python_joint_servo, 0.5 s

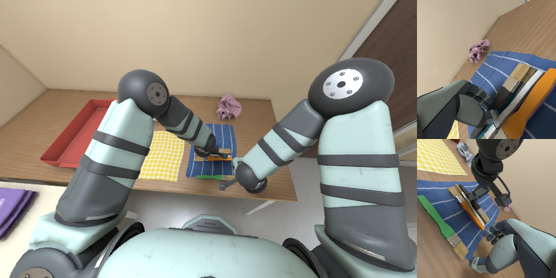R joints 126 -2 44 144 56 38 38, 357 -86 76, -1 0 -100, 99 12 -1, 45, tips 13 10 104, 18 68 105, 4 68 105, -10 69 102. L joints 119 -9 33 109 37 25 20, 484 32 28, 0 0 -100, -100 3 0, 11, tips 12 -26 104, 18 -49 105, 3 -49 105, -11 -48 102. Torso joints 717. Base. Head 5 55. Camera 126 6 639, 57 5 -82, 9 -100 0
right.servo_j([2.205, -0.027, 0.776, 2.515, 0.977, 0.666, 0.668])
right.gripper.move(0.045)
right.move_thumb(0.013, 0.010, 0.104)
right.move_index(0.018, 0.068, 0.105)
right.move_middle(0.004, 0.068, 0.105)
right.move_ring(-0.010, 0.069, 0.102)
left.servo_j([2.071, -0.165, 0.580, 1.907, 0.646, 0.428, 0.348])
left.gripper.move(0.011)
left.move_thumb(0.012, -0.026, 0.104)
left.move_index(0.018, -0.049, 0.105)
left.move_middle(0.003, -0.049, 0.105)
left.move_ring(-0.011, -0.048, 0.102)
torso.move(0.717)
base.move(0.000, 0.000, 0.000)
head.move(0.088, 0.961)

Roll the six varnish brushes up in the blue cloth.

right.move_ring(-0.010, 0.068, 0.102)
left.servo_j([2.060, -0.169, 0.575, 1.901, 0.644, 0.435, 0.348])
left.gripper.move(0.000)
left.move_thumb(0.011, -0.039, 0.100)
left.move_index(0.017, -0.041, 0.102)
left.move_middle(0.003, -0.046, 0.104)
left.move_ring(-0.010, -0.046, 0.102)
